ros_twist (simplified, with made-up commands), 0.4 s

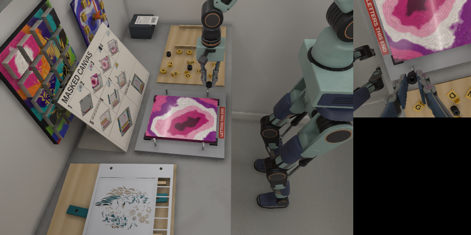R 441 28 99, -1 0 -100, 100 -3 -1, 21. Base. Camera 446 759 799, 11 -61 -78, -99 -11 -6

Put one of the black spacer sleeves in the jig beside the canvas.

twist: {linear: {x: 0.006, y: 0.011, z: -0.004}, angular: {x: 0.00, y: 0.00, z: 0.00}}
gripper: {position: 0.013}
cmd_vel: {linear: {x: 0.000, y: 0.000}, angular: {z: 0.000}}
